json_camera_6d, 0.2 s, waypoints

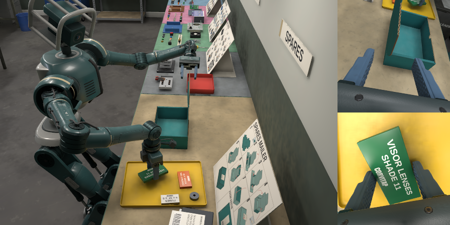R -66 243 1288, 0 84 54, 42 49 -76, 58. L 107 -193 1671, -8 87 -49, -100 -7 5, 60. Base. Camera 944, 0 -84 -54
{"right": {"position": [-0.066, 0.243, 1.288], "rotation": [0.907, -0.226, 0.354, 0.420, 0.489, -0.764], "gripper": 0.058}, "left": {"position": [0.107, -0.193, 1.671], "rotation": [-0.011, -0.489, -0.872, -0.996, -0.068, 0.050], "gripper": 0.060}, "base": [0.000, 0.000, 0.000]}

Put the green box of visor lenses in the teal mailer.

{"right": {"position": [-0.055, 0.190, 1.286], "rotation": [0.941, -0.181, 0.286, 0.339, 0.508, -0.792], "gripper": 0.055}, "left": {"position": [0.106, -0.193, 1.671], "rotation": [-0.012, -0.489, -0.872, -0.996, -0.067, 0.051], "gripper": 0.060}, "base": [0.000, 0.000, 0.000]}
